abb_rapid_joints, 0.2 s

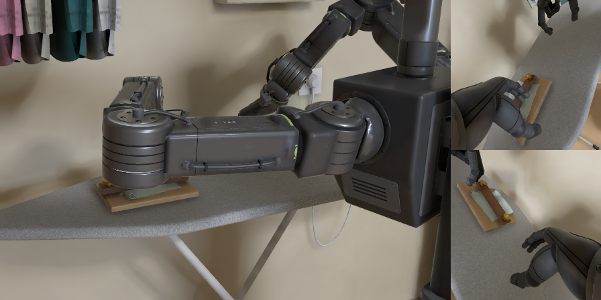R joints 126 14 -115 122 73 -67 109, 432 23 1006, 1 0 -100, 100 7 1, 49, tips 12 8 105, 20 70 106, 5 70 105, -8 33 55, -18 33 50. L joints 104 75 -101 117 97 -54 -4, 475 250 996, 0 0 -100, -71 71 0, 50, tips 13 -8 104, 20 -71 106, 6 -71 105, -9 -33 56, -18 -33 50. Torso joints 685. Base. Camera -429 895 1405, 70 -64 -32, -68 -74 0
T_ROB_R: MoveAbsJ [125.8,14.2,-114.9,122.4,73.3,-67.4,108.9], vmax, fine, tool0;
T_ROB_R: g_MoveTo 49.4;
T_ROB_R: Set_thumb [12.3,8.1,104.7];
T_ROB_R: Set_index [20.3,70.0,105.5];
T_ROB_R: Set_middle [4.8,70.3,105.1];
T_ROB_R: Set_ring [-8.1,33.4,55.4];
T_ROB_R: Set_little [-17.8,32.5,49.6];
T_ROB_L: MoveAbsJ [104.3,74.9,-100.8,117.1,96.6,-54.0,-3.7], vmax, fine, tool0;
T_ROB_L: g_MoveTo 50.4;
T_ROB_L: Set_thumb [12.5,-7.8,104.2];
T_ROB_L: Set_index [20.1,-71.0,105.6];
T_ROB_L: Set_middle [5.6,-70.7,105.2];
T_ROB_L: Set_ring [-8.5,-33.4,55.6];
T_ROB_L: Set_little [-18.1,-32.9,50.2];
Set_torso [684.6];
Set_base [0.0,0.0,0.0];

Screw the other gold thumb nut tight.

T_ROB_R: MoveAbsJ [126.9,17.0,-114.5,126.4,73.4,-66.8,107.5], vmax, fine, tool0;
T_ROB_R: g_MoveTo 49.7;
T_ROB_R: Set_thumb [12.5,7.9,104.7];
T_ROB_R: Set_index [20.3,70.2,105.5];
T_ROB_R: Set_middle [4.8,70.5,105.2];
T_ROB_R: Set_little [-17.6,32.6,49.6];
T_ROB_L: MoveAbsJ [104.7,77.7,-100.3,120.7,96.6,-55.2,-2.7], vmax, fine, tool0;
T_ROB_L: g_MoveTo 50.8;
T_ROB_L: Set_thumb [13.1,-7.2,104.6];
T_ROB_L: Set_index [19.6,-71.2,105.0];
T_ROB_L: Set_middle [5.5,-70.7,105.2];
T_ROB_L: Set_ring [-8.6,-33.4,55.6];
T_ROB_L: Set_little [-18.0,-32.9,50.3];
